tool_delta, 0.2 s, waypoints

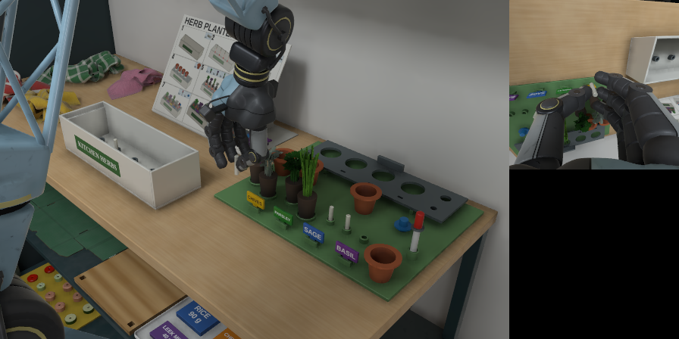R -33 492 868, -15 97 19, -63 -24 74, 5, tips 0 -15 176, 30 9 177, 0 13 179, -30 9 177. Base. Camera 662, 0 51 86, 100 0 0

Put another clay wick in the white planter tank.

R515554510499501498495t500504498i500500500m500494498r500500500 B500500500
